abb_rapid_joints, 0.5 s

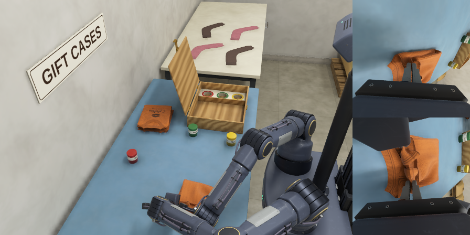R joints -59 90 -8 46 -28 92 68, 405 170 39, 13 -61 -78, -9 -79 61, 6. L joints 45 67 56 81 -37 66 -169, 512 170 39, -14 -61 -78, 0 -79 62, 2. Torso joints 511. Base. Camera 280 912 1113, 22 -76 -61, -97 -25 -5
T_ROB_R: MoveAbsJ [-58.6,89.9,-7.8,45.6,-28.3,92.1,68.3], vmax, fine, tool0;
T_ROB_R: g_MoveTo 6.1;
T_ROB_L: MoveAbsJ [44.6,67.4,56.1,81.0,-37.5,65.6,-168.6], vmax, fine, tool0;
T_ROB_L: g_MoveTo 2.5;
Set_torso [510.6];
Set_base [0.0,0.0,0.0];

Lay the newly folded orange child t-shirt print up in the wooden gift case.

T_ROB_R: MoveAbsJ [-58.6,89.5,-7.1,44.5,-27.6,91.7,68.2], vmax, fine, tool0;
T_ROB_R: g_MoveTo 26.0;
T_ROB_L: MoveAbsJ [44.5,65.7,55.6,81.2,-38.1,66.2,-168.1], vmax, fine, tool0;
T_ROB_L: g_MoveTo 24.7;
